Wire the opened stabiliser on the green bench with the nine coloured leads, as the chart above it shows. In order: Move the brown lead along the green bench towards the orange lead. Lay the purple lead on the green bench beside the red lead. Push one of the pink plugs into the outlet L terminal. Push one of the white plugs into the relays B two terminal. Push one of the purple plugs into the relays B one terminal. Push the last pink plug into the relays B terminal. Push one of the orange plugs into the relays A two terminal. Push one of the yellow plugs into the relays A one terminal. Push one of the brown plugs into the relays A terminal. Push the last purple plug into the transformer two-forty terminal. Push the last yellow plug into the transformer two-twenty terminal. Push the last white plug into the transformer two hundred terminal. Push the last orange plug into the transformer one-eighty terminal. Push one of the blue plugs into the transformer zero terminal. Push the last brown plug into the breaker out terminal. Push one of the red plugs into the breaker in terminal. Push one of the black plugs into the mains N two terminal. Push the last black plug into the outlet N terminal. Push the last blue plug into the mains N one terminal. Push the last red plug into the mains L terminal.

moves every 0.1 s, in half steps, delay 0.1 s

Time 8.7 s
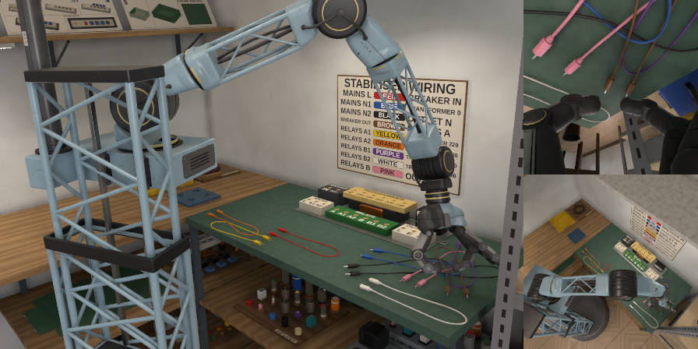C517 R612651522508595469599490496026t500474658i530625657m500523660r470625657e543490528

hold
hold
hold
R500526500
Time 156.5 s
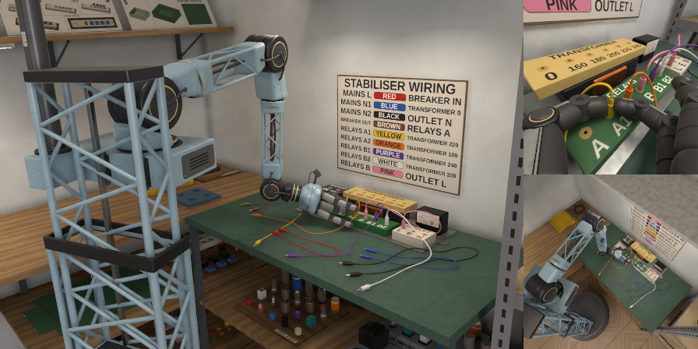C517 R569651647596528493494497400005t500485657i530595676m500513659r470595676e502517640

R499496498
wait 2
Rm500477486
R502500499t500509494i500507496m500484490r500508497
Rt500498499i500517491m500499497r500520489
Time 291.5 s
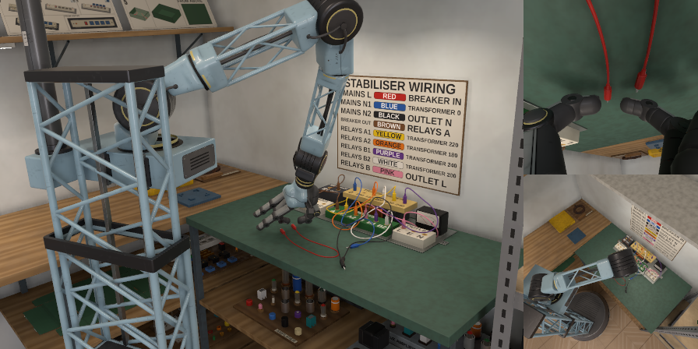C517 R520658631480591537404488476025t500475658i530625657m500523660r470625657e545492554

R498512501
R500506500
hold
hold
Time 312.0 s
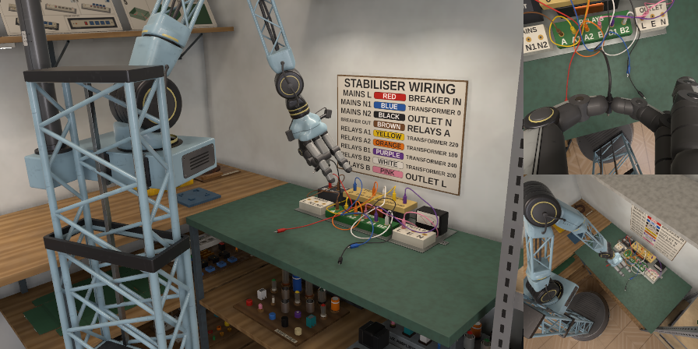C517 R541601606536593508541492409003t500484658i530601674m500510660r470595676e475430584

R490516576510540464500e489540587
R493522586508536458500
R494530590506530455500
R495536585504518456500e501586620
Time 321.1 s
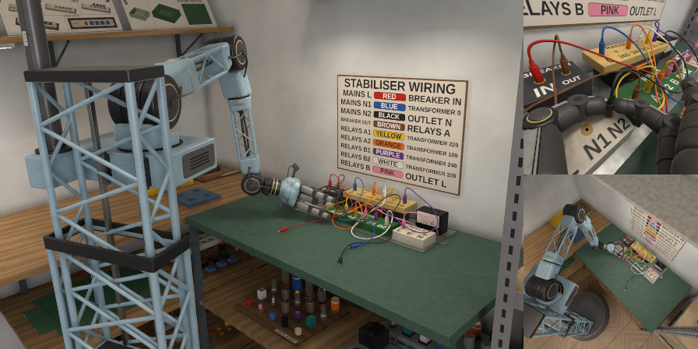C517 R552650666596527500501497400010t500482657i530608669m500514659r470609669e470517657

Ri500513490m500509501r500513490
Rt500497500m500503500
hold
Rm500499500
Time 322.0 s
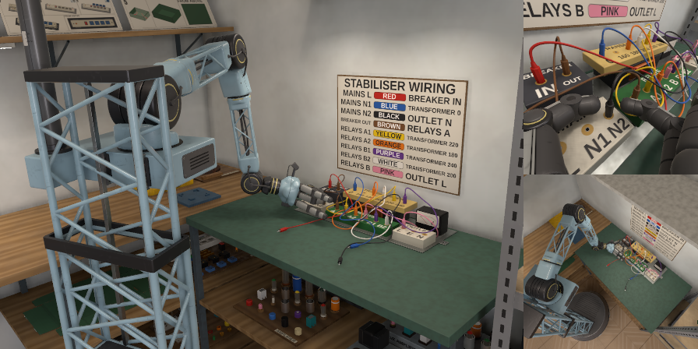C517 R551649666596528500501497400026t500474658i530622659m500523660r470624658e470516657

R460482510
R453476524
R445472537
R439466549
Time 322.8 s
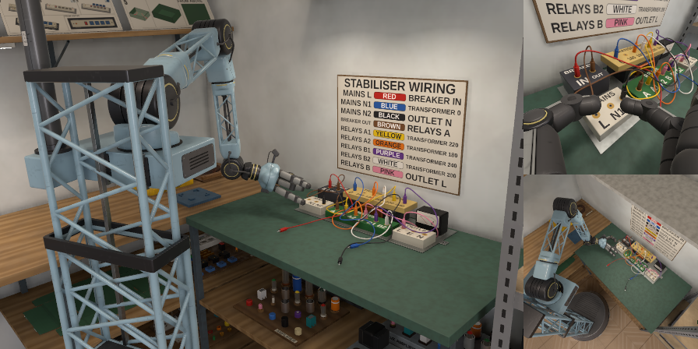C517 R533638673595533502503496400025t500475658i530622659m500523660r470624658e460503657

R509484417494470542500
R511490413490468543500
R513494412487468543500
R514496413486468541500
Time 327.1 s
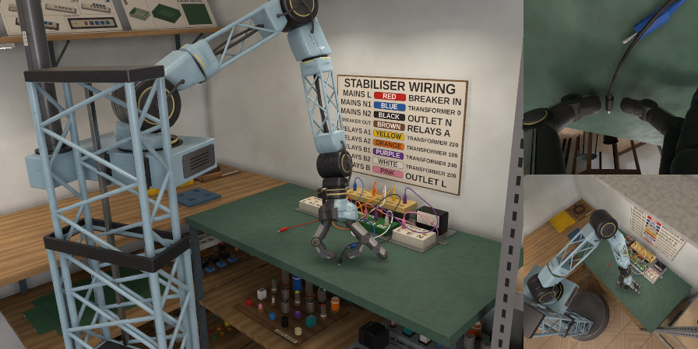C517 R552662569502595467596489475025t500475658i530622659m500523660r470624658e522485605

hold
Rt500501500i500503498m500498500
Rt500504500m500495500
hold
Rt500504500m500495500
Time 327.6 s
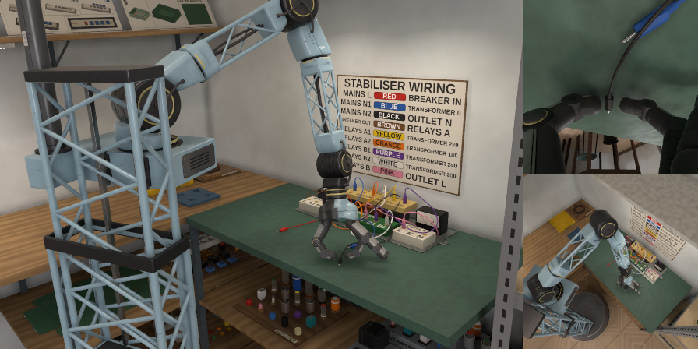C517 R552662569502595468596489475022t500476658i530623658m500521660r470624658e522485604

Rt500503500m500495500
Rt500503500m500495500
Rt500503500m500495500
Rt500504500m500495500
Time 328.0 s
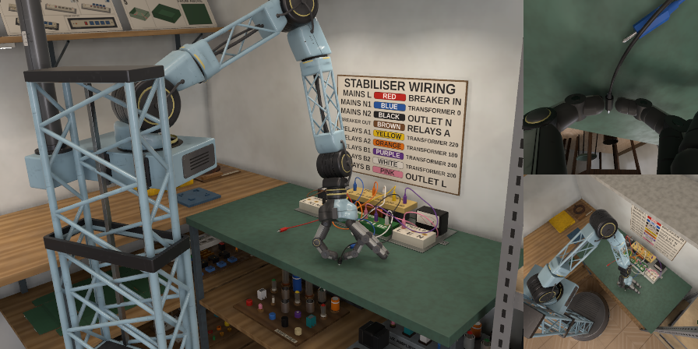C517 R552662569502595468596489475012t500480658i530624657m500515660r470624658e522485604

Rt500504500m500495500
Rt500504500m500495500
Rt500505500m500496500
Rt500502498i500499501m500495497
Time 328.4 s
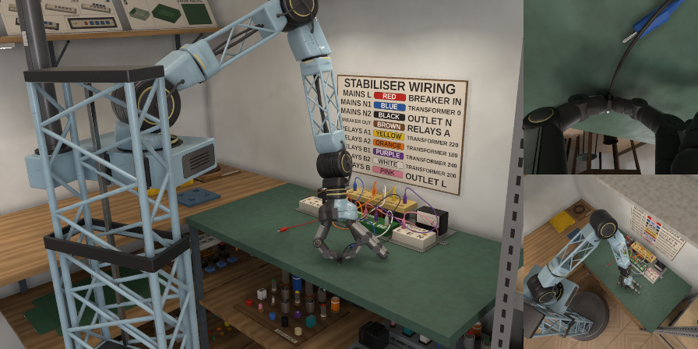C517 R552662569502595468596489475004t500483658i530624657m500511661r470624658e522485604

Rt500508494i500494505m500486490r500497502
Rt500513490i500493506m500477483r500493506
Rt500515490i500492506m500476482r500490508
Rt500516490i500492506m500475483r500492506
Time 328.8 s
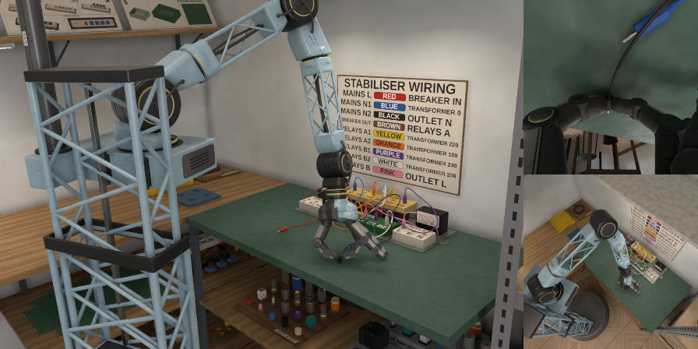C517 R552662569502595468596489475004t500483658i530620661m500510660r470619662e522485604

Ri500492506m500475482r500494504
R500494500i500492505
R500486500t500517489i500492505r500501500
R500470500i500492505
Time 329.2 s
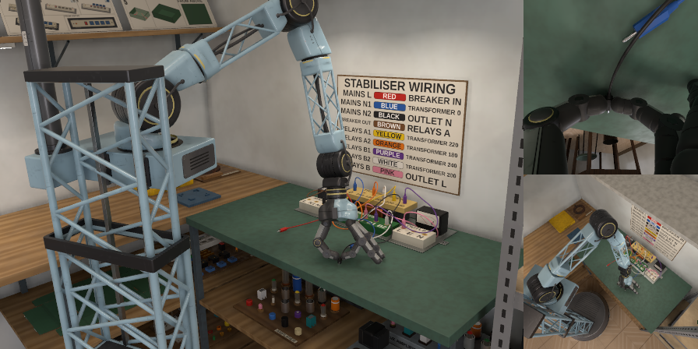C517 R552661569502595468596489475004t500483659i530611668m500510660r470606672e522484604

R500456500i500492505r500502498
R500448500i500492505r500499500
R500452500i500492504r500496502
R499470498m500475483r500494504
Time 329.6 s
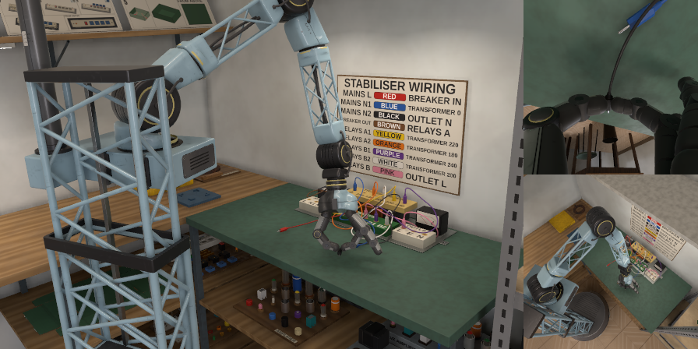C517 R552653569503595468596489475004t500483659i530601673m500510660r470607670e519477602

R500488500r500493504
hold
Ri500498500r500499500
Rr500499500
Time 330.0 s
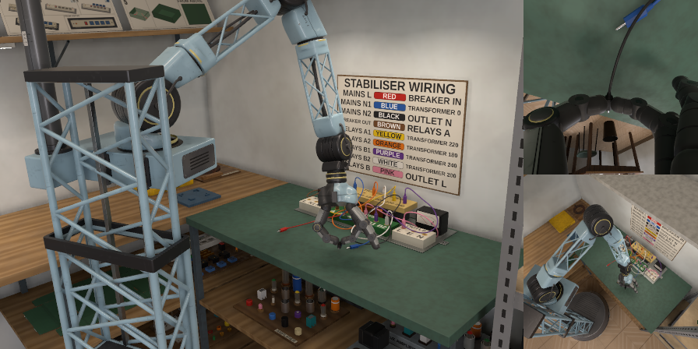C517 R552649569502595468596489475004t500483659i530596676m500510661r470600675e518473600

hold
R502478493r500497501
R505446481502500499500e487448457
R511428474509498495500r500496501e482426433
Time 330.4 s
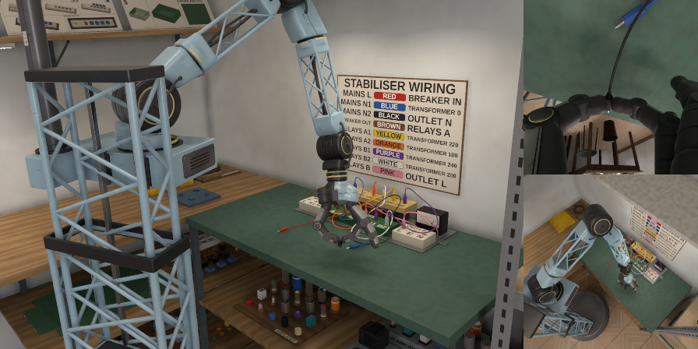C517 R552646568503595468596489475004t500483659i530594676m500510661r470598675e517472600

R519432475520496493500e484424417
R525438481524494489500e487428401
R531442481529492482500e488432389
R538448481536488472500
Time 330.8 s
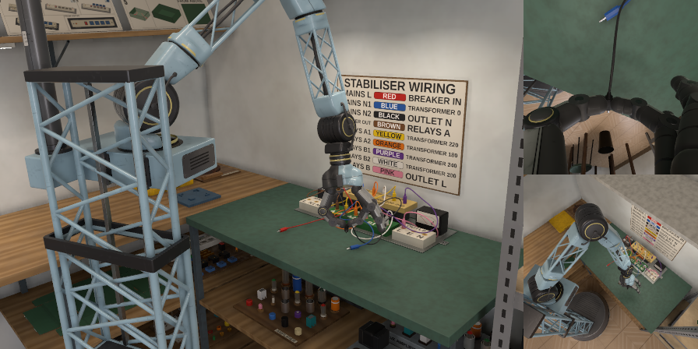C517 R558631564512598484596484477004t500483659i530594676m500510661r470594676e513453578

R547454486542486463500
R552462493544482462500e504476391
R558472496543480464500e518496395
R558482501541480471500e531514403
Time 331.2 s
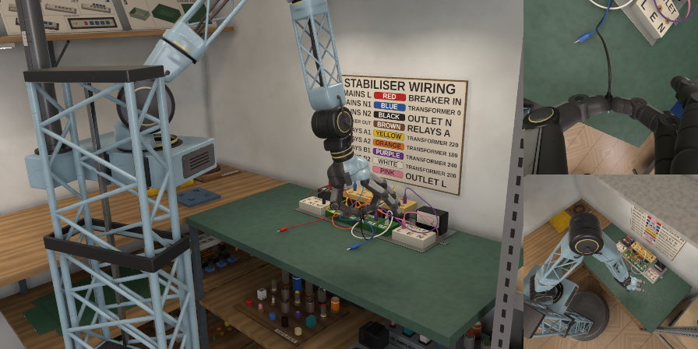C517 R567623562534594511593469481003t500483659i530594676m500510661r470594676e513447562

R558488503540482480500e537526414
R555494506539482488500e538534415
R550500507536482495500
R549502508534484502500
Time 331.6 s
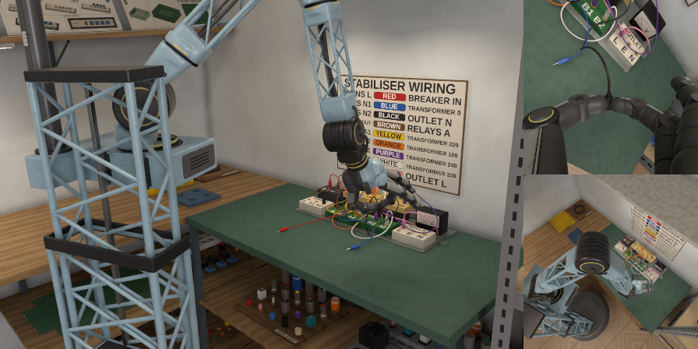C517 R579621564541582539591462484003t500483659i530594676m500510660r470594676e519451545

R547504509533486507500
R546506510533488510500
R547512512535488513500
R556518517540488520500
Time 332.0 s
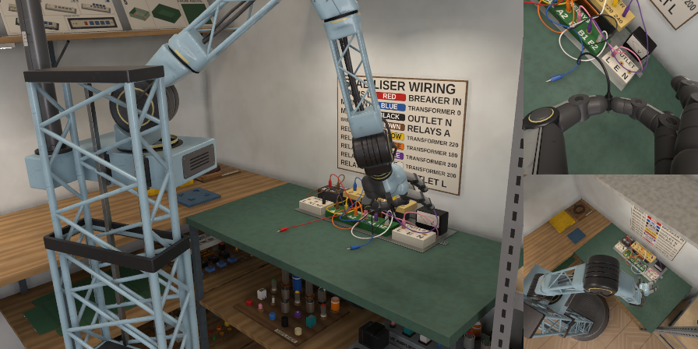C517 R589621567532573560594470485003t500483659i530594676m500510660r470594676e526460528

R563524520545488523500
R564530524547488525500
R558532526546492520500
R556538533542494516500e554630481
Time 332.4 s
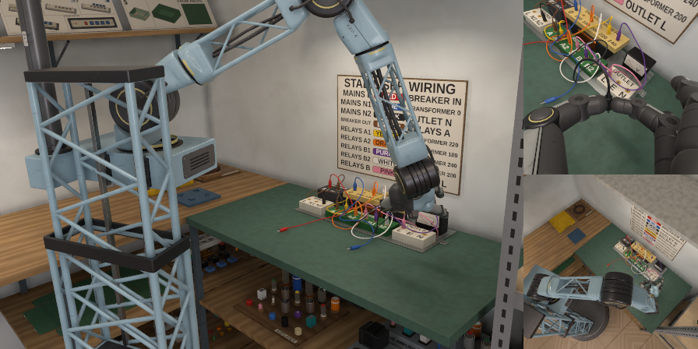C517 R601625572515556582599491488003t500483659i530594676m500510660r470594676e538479521

R556544537537496509500
R558554546530498507500
R556562553521500504500
R548564556513500500500
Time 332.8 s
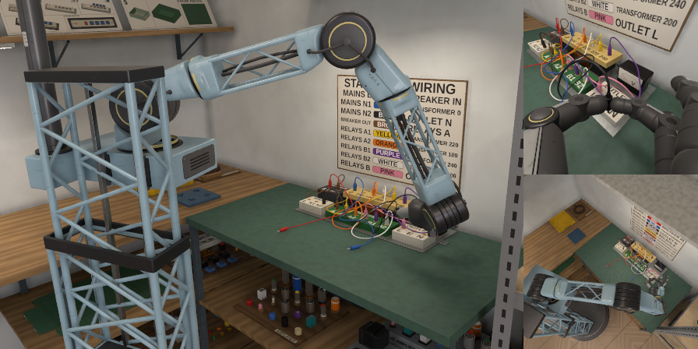C517 R612634580508536593600501490003t500483659i530594676m500510660r470594676e547505518

R536556553
R524542537
R509522518
hold
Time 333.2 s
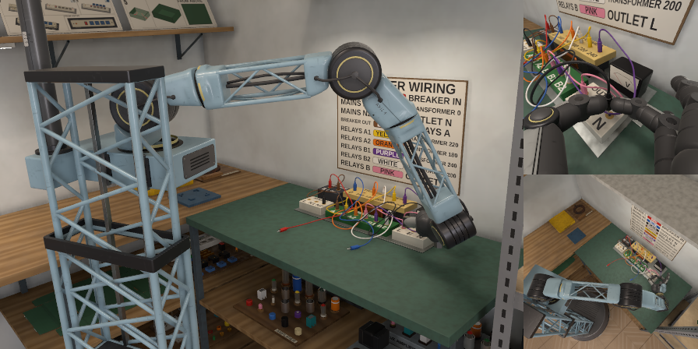C517 R619644589508532594600502491003t500483659i530594676m500510660r470594676e552523523

hold
R500500500
R500500497500502500500
R498500491504502502500
R497504490e499514483
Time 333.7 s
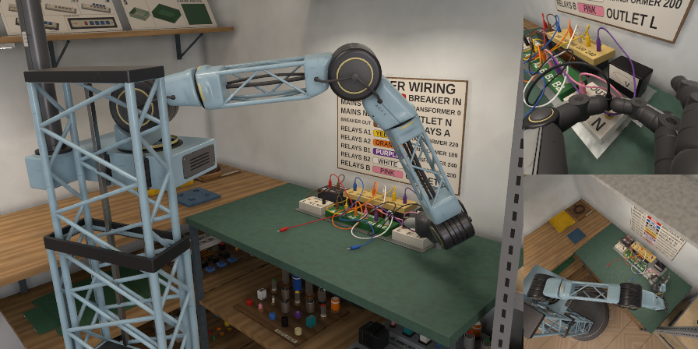C517 R619644589509533594599501490003t500483659i530594676m500510660r470594676e552523523

R498512494503500500500
R501512502
R502506506
R503502508t500517487m500476484
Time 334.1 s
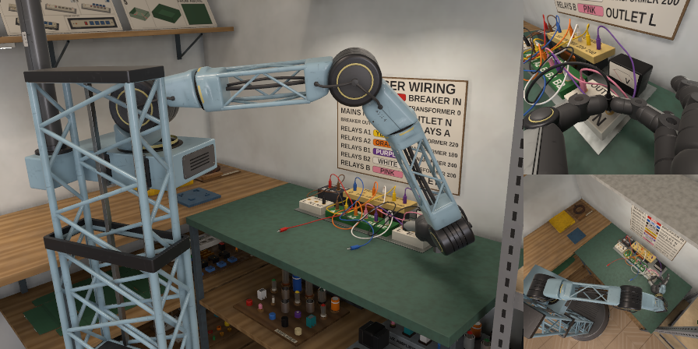C517 R619646588509531595599502490003t500483659i530594676m500510660r470594676e552526521

R503502508
R502504506
R501506504
R498510501
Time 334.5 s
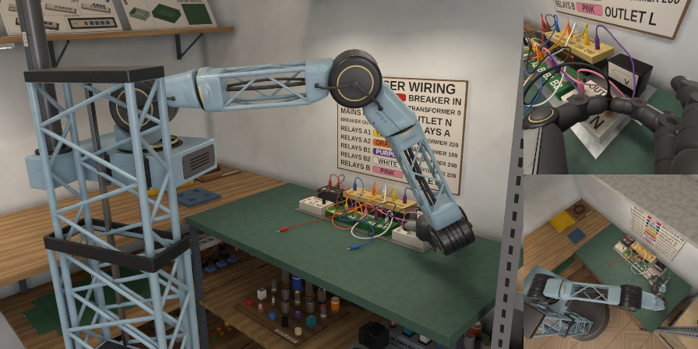C517 R620646589509531595599502490003t500483659i530594676m500510660r470594676e552527522

R500514500
R500512500
hold
R500504500
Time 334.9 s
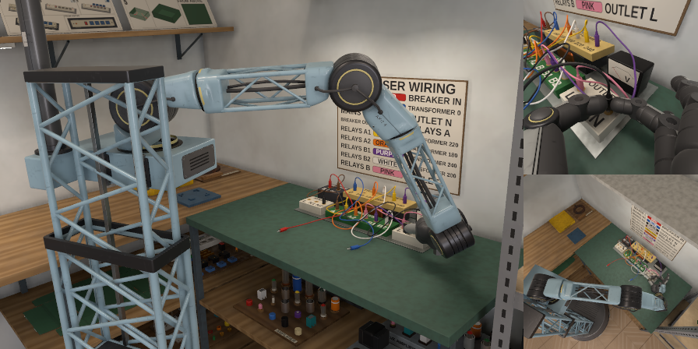C517 R620648589509530595599502490003t500483659i530594676m500510660r470594676e552529522

hold
hold
R500502500t500510493m500486492
R500500500t500501499m500498499
R500502503t500499500m500501500
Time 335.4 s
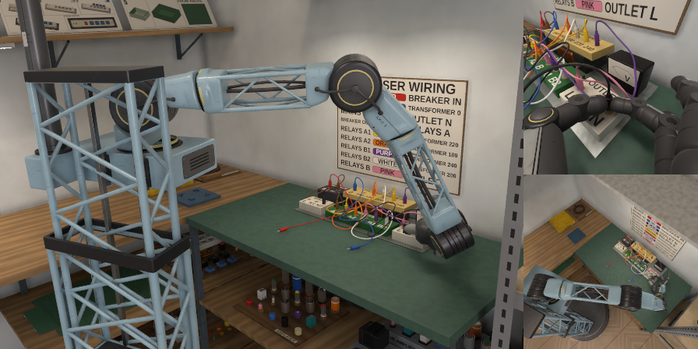C517 R620649589509530595599502490003t500483659i530594676m500510660r470594676e552529522

R499502508
R500504513500500497500t500498500m500501500
R499506516499500496500m500502500
R498504514t500495500i500504498m500506500r500504498
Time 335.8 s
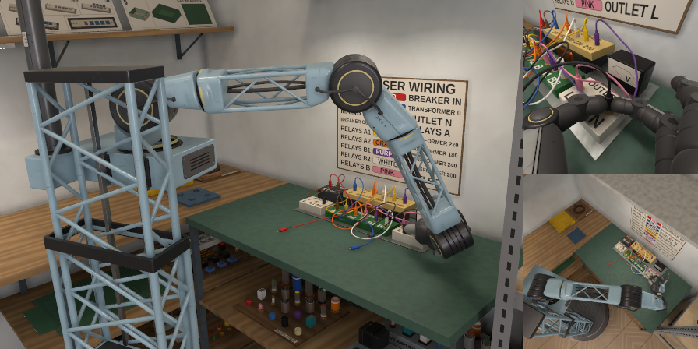C517 R620649590509530595599502490005t500482659i530594676m500511660r470594676e552530523

Rt500494500i500514493m500509500r500515493
R500500503t500495499i500522488m500508499r500522488
Rt500499499i500518489m500504500r500519488
Rt500502499i500513491m500499500r500515489
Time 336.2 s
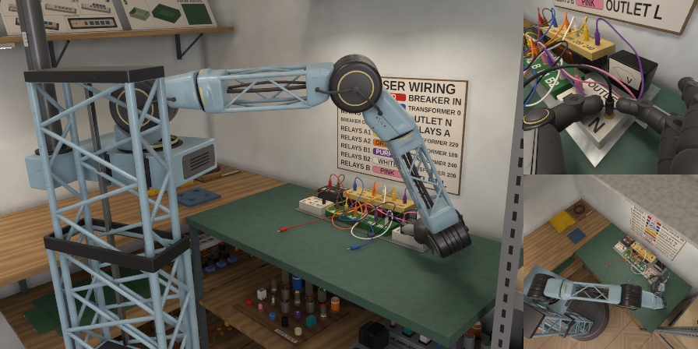C517 R619650592510531595599500490019t500477659i530607670m500519660r470608670e552530524

Rt500503500i500512491m500500501r500511491
Rt500506500m500497500
Ri500505496m500495500
Rt500504500m500494500
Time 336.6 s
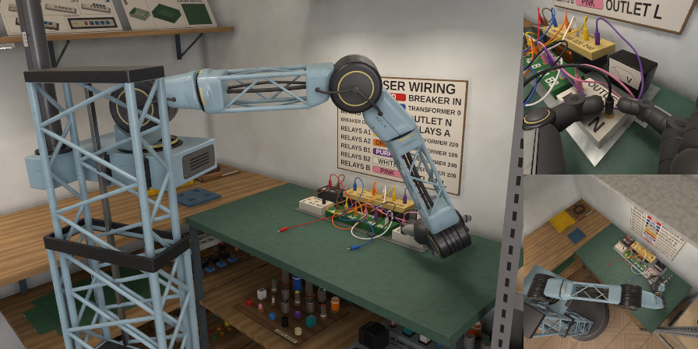C517 R619650592510531595599500490017t500479658i530624658m500519660r470623658e552530524

Rt500504500m500495500
Rt500498500m500498500
Rt500505497i500498502m500490494r500497503
Rt500511493i500494505m500480488r500493506
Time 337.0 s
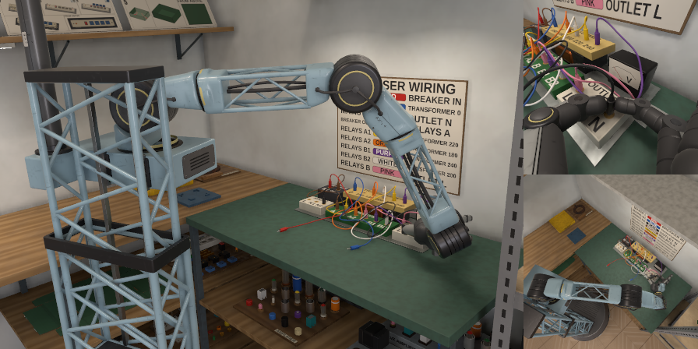C517 R619650592510531595599500490009t500483658i530625657m500515661r470624657e552530524

Rt500516490i500493506m500475483
Ri500492506m500477485r500492506
Rt500515492i500492506m500477485r500492506
R500502500i500492506r500492506
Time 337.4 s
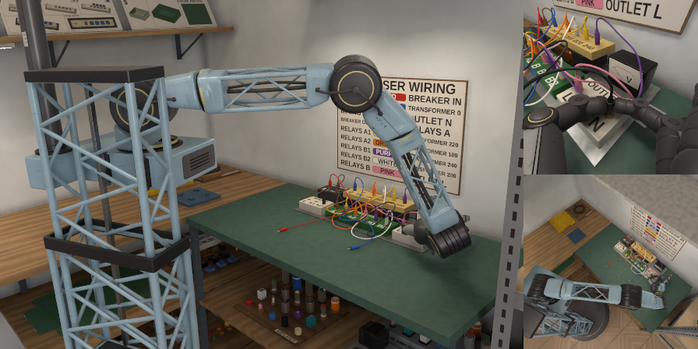C517 R620650592510531595599500490005t500484656i530618663m500512659r470617663e552530524

R500508500i500492505r500492505
R499514498i500492505m500476485r500492505
R499518498i500492505r500492505
R499520498500500500500i500492505r500492505
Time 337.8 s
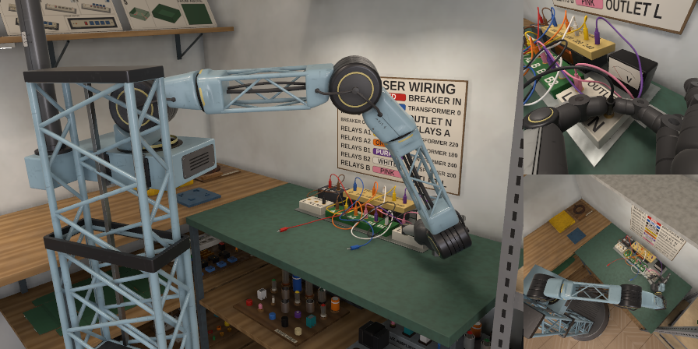C517 R620650592510531595599500490005t500484656i530608670m500512659r470607670e552531524

R499522498i500492504r500493504
hold
hold
Ri500496501
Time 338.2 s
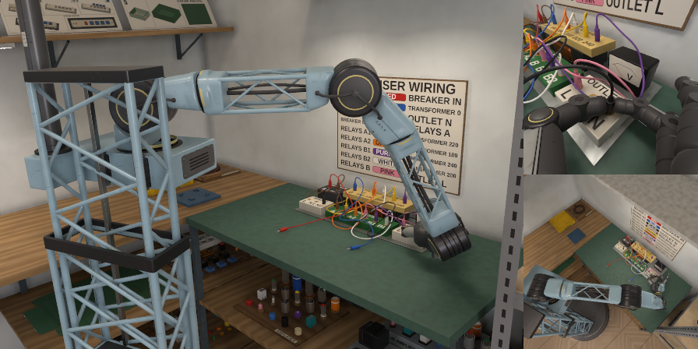C517 R620652592510531595599500490005t500484656i530598675m500512659r470599675e553532524

hold
hold
R499508498
R499502498
R499498498
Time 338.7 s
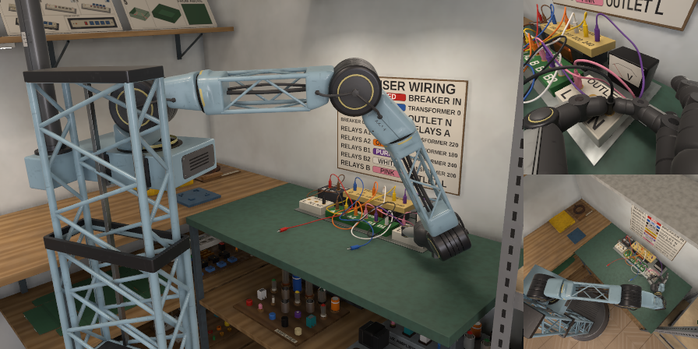C517 R620652592510531595599500490005t500484657i530594676m500512659r470599675e553532524

R499496498
hold
R500496497
hold
hold
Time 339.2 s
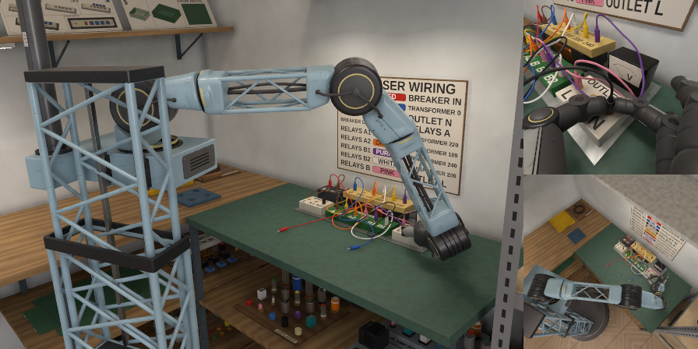C517 R619651592510530595599500490005t500484657i530594676m500512660r470599675e552531524

Ri500501500
R500498500t500508495i500509496m500485490r500507496
Rt500498499i500522488m500500497r500515491
Rt500491501i500522487m500510500r500523484
R499496496t500491501i500516489m500512500r500519486
R497494490t500491501i500512490m500511501r500512490e499496488
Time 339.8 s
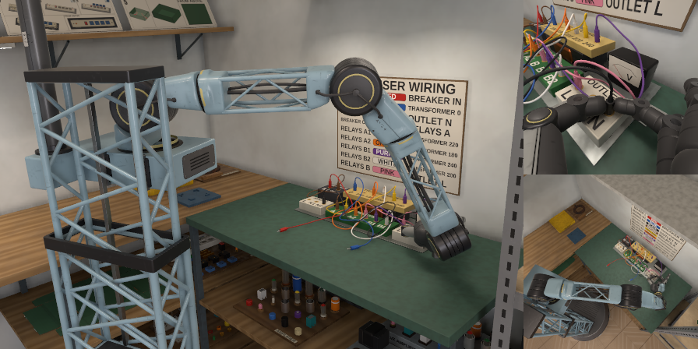C517 R620651592510530595599500490014t500480657i530615665m500517659r470616664e552531524

R494490479t500496501m500505501r500506495e497488482
R488484469t500499500m500501500e496482478
R477476460m500499500e493468475
R462472454e491458472
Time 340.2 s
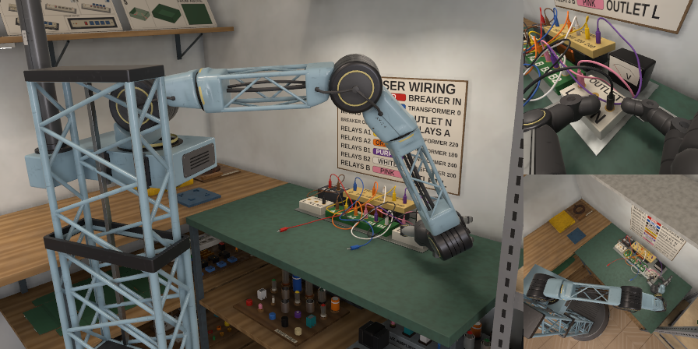C517 R619649588510531595599500489027t500474658i530624657m500524660r470625657e552529521

R450462448e488448464
R441462447e482442461
R446464459500506500500
R453468475500514500500
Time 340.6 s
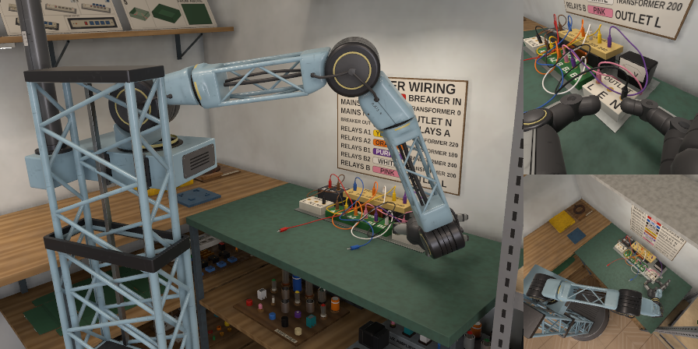C517 R608641576511531595599500488026t500475658i530624657m500523660r470625657e548515511

R456478489500526500500
R452486494498536501500
R448494497491542505500
R444496500479542509500
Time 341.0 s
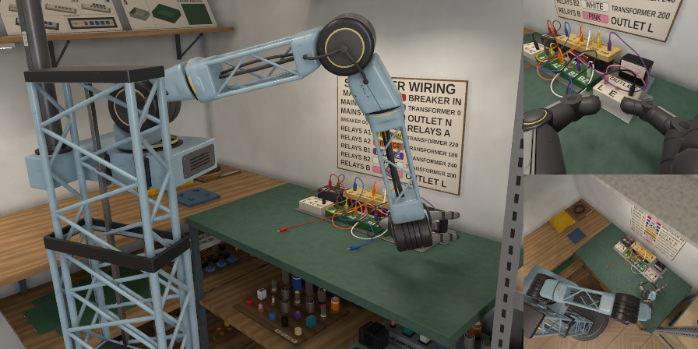C517 R600637574528531591596500471026t500475658i530625657m500523660r470625657e545506506

R446498506470538513500
R451500505465534517500e476414531
R455502507466530521500
R456502506465530524500
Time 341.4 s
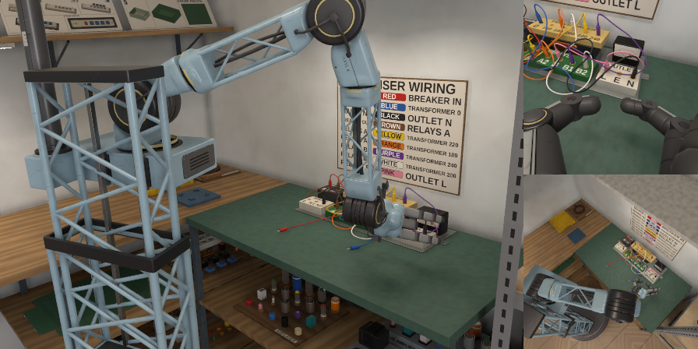C517 R590638573549549572583498445026t500475658i530625657m500523660r470625657e540490508

R459502509465530524500
R460502510468530524500
R463504508469528526500
R465504507471528528500
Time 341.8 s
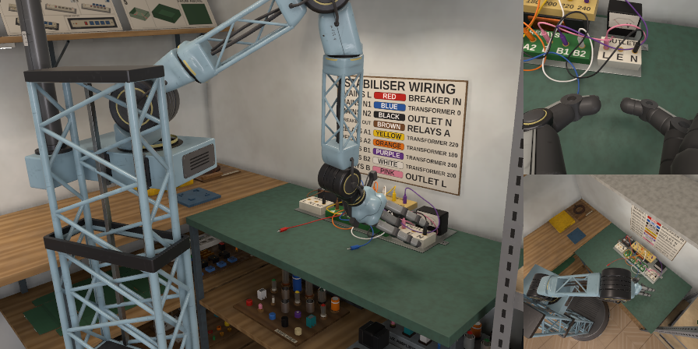C517 R581639574551571548570497429026t500475658i530625657m500523660r470625657e536475527

R467504510474528528500
R467506510475530529500
R467508510474530532500
R467510513474530535500
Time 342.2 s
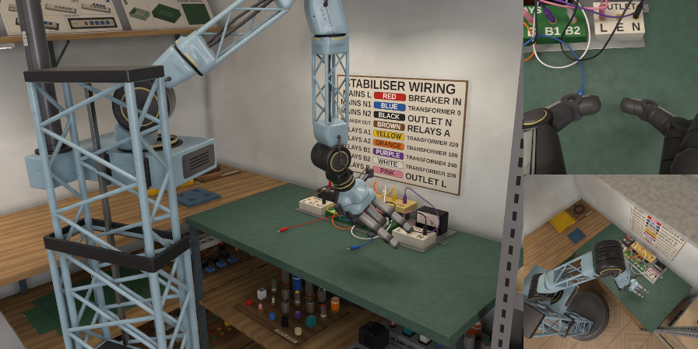C517 R573641574543587524555496417026t500475658i530625657m500523660r470625657e530465550

R465514514473526541500
R465514514471520545500
R467516513471512548500
R469518516472506549500e493540599
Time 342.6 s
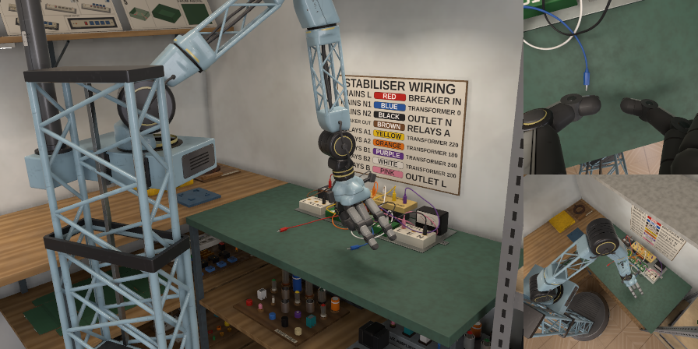C517 R564644576519598501540493409026t500475658i530625657m500523660r470625657e524463572

R474522515474504548500e505556585
R478524514476504544500e512566571
R483534513481504535500
R491542515489502521500
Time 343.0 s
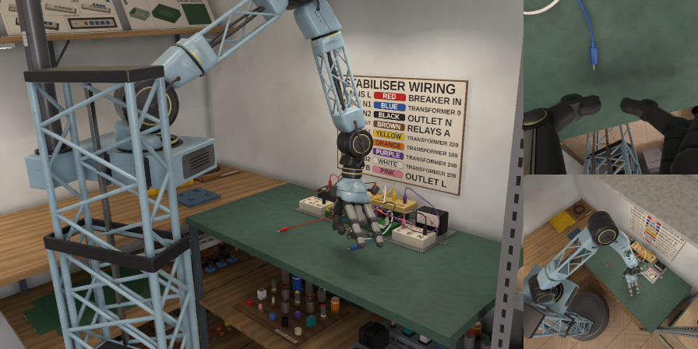C517 R556648578485598483539490408026t500475658i530625657m500523660r470625657e524473588

R496534511495500509500
R499516506
hold
R502500499
